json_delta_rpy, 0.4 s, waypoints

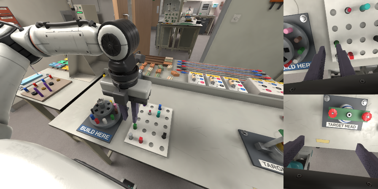R 338 -324 203, 0 0 -100, 0 -100 0, 128. L 318 143 75, 0 1 -100, 7 -100 -1, 27. Base. Head 21 43. Camera 147 30 381, 68 27 -68, 36 -93 0

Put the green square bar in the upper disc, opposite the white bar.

{"right": {"position": {"x": 0.0, "y": -0.1, "z": -0.1}, "rotation": {"roll": 0.1, "pitch": 0.0, "yaw": 0.0}}, "left": {"position": {"x": -6.2, "y": -17.7, "z": -14.1}, "rotation": {"roll": -0.2, "pitch": -0.1, "yaw": -1.0}}, "base": {"forward": -0.2, "left": 0.0, "turn_left": 0.0}}
